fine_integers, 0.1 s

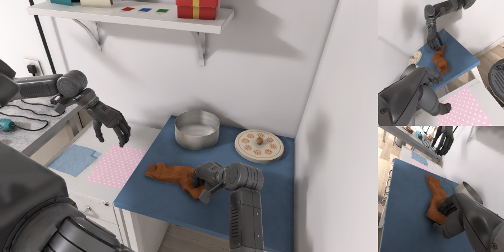R 462 -214 20, 8 18 -98, 40 90 20, 33, tips 15 22 124, 21 70 125, 4 71 125, -12 71 122, -28 72 109. L 424 118 103, 0 0 -100, -27 96 0, 61, tips 15 -9 124, 21 -85 125, 4 -84 125, -12 -85 122, -27 -87 109. Base. Camera -32 -460 681, 69 41 -60, 52 -86 0
46215,-21352,1976,6405,30172,2982,3321,1540,2221,12416,2103,7034,12548,414,7050,12547,-1227,7059,12159,-2798,7196,10901,42375,11761,10311,-4351,31104,4,6072,1515,-892,12445,2120,-8482,12538,430,-8445,12540,-1249,-8539,12160,-2746,-8739,10935,0,0,0

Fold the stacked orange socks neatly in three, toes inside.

46329,-21080,1871,6407,30085,3474,2594,1537,2618,12415,2103,6544,12547,414,6560,12545,-1226,6573,12158,-2796,6665,10900,42408,11739,10314,-4351,31105,9,6079,1527,-861,12446,2125,-8501,12538,431,-8450,12544,-1245,-8583,12156,-2742,-8668,10931,-1,-2,1
